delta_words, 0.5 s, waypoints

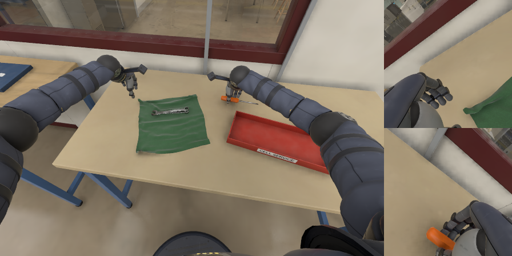R 174 552 614, 0 100 1, 20 -1 98, 17, tips 15 26 125, 22 58 126, 4 60 125, -13 60 122, -28 55 109. L -262 504 605, -1 100 3, 7 3 -100, 42, tips 15 -18 124, 21 -75 126, 4 -75 125, -12 -75 122, -28 -77 109. Base. Camera 586, 0 79 62, 100 0 0

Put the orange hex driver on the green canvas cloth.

R left 70 up 37 near 26 ccw 6 close 15t501521494i499489496m500496498r500497499l500500500 L right 0 tipnear 1 close 1t500500500i500500500m500500500r500500500l500500500 B500500500
